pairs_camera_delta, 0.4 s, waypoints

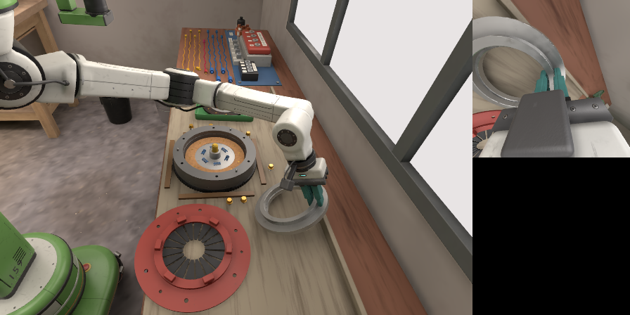R 213 114 715, 39 80 47, 83 -7 -55, 14. Base. Camera 696, 6 -73 -68

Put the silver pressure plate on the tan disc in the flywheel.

position x=-56 y=-63 z=-22 rotation rx=-10.8 ry=+15.8 rz=-18.0 grip=-14 | base forward=+0 left=+0 turn_left=+0.0
